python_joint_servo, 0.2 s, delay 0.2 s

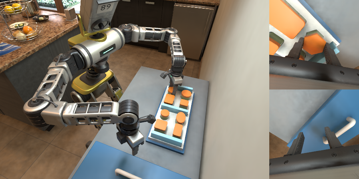R joints 97 53 -91 89 -86 94 -36, 487 -294 166, 0 0 -100, 95 -31 0, 55. L joints 80 48 -87 105 83 -88 103, 433 200 75, 0 0 -100, -71 70 0, 52. Torso joints 356. Base. Camera 698 -541 767, -44 59 -68, 80 60 0
right.servo_j([1.688, 0.922, -1.596, 1.554, -1.503, 1.644, -0.621])
right.gripper.move(0.055)
left.servo_j([1.404, 0.842, -1.514, 1.841, 1.444, -1.536, 1.794])
left.gripper.move(0.052)
torso.move(0.356)
base.move(0.000, 0.000, 0.000)

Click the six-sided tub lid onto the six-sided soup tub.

right.servo_j([1.688, 0.918, -1.596, 1.539, -1.504, 1.645, -0.601])
left.servo_j([1.391, 0.842, -1.519, 1.836, 1.435, -1.522, 1.788])
left.gripper.move(0.042)
